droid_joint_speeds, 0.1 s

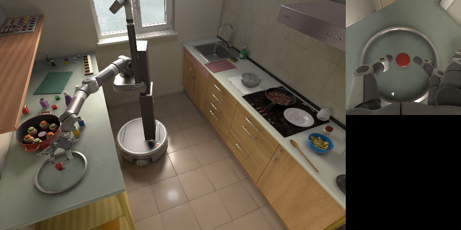R joints -52 90 99 42 -138 72 99, 364 883 83, 29 58 -76, 92 -38 5, 55, tips 0 -40 176, 30 124 158, 0 38 178, -30 124 157. Torso joints 802. Base. Camera -294 1589 1122, -3 -73 -68, -100 4 0

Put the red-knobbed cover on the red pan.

[0.01, 0.06, -0.04, 0.02, 0.00, -0.08, 0.06, 0.64, 0.000, 0.000, 0.000, 0.000, 0.000, 0.000, 0.000, 0.000, 0.000, 0.000, 0.000, 0.000, 0.001, 0.000, 0.000, 0.00]
